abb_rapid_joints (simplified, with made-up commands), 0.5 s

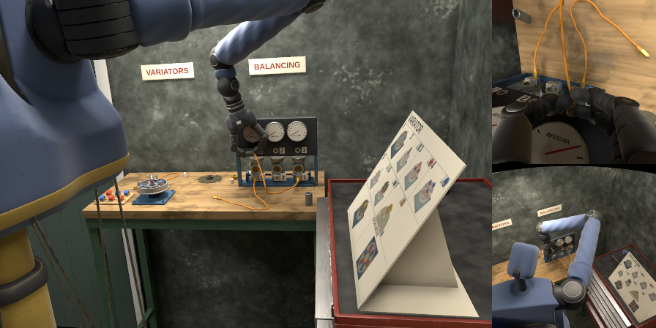R joints 98 25 -118 101 -72 -12 52, 796 -153 140, 21 -19 -96, -36 90 -26, 0, tips 0 -13 161, 15 4 160, -15 10 162. Torso joints 868. Base. Camera -548 -873 579, 83 47 -30, 47 -88 -7
MoveAbsJ [97.9,25.0,-117.8,100.5,-72.5,-12.0,51.9], v10, fine, tool0;
g_MoveTo 0.0;
Set_thumb [0.0,-13.2,160.6];
Set_index [15.2,4.3,159.8];
Set_middle [-15.2,10.1,161.6];
Set_torso [868.1];
Set_base [0.0,0.0,0.0];

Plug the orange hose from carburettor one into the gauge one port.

MoveAbsJ [98.2,25.4,-118.4,101.5,-71.9,-12.6,52.5], v10, fine, tool0;
g_MoveTo 0.3;
Set_thumb [0.0,12.5,140.5];
Set_index [15.2,-13.9,146.9];
Set_middle [-15.2,-13.1,146.5];
Set_torso [870.8];
Set_base [0.1,0.1,0.0];
